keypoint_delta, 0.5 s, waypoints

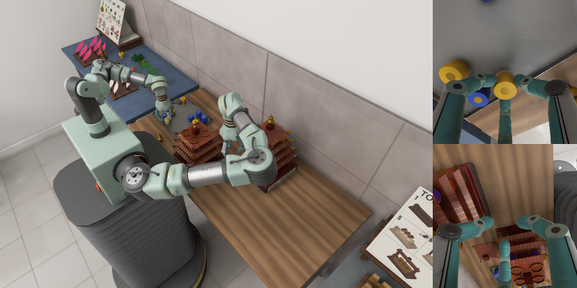R 13 870 769, 0 100 -1, -99 0 10, 41, tips 0 -29 146, 25 14 147, -25 14 147. L -343 1071 1200, 1 100 0, 51 0 -86, 30, tips 0 23 146, 20 -11 145, -20 -11 146. Base. Camera 1118, -4 73 68, 100 6 0

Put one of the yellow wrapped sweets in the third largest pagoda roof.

R500500500495500500504500499t500500500i500500500m500500500 L534411443490500513508500490t500483493i479512488m521512488 B500500500
